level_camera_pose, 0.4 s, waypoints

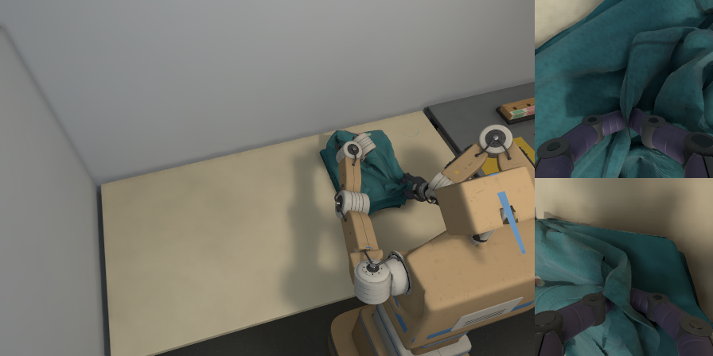R 491 1347 975, -26 70 66, 20 71 -68, 1, tips 0 -11 144, 0 7 144. L 307 1341 1092, 0 91 42, 31 -40 86, 0, tips 0 10 144, 0 -5 142. Base. Camera 1409, -2 80 60, 100 3 0
R623837494474570566520571432001t500500500i500500500 L577835523500591542531460586000t500500500i500500500 B500500500

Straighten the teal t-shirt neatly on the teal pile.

R623837494474571566520571432000t500524486i500468478 L581816505515576563518435574000t500476486i500530481
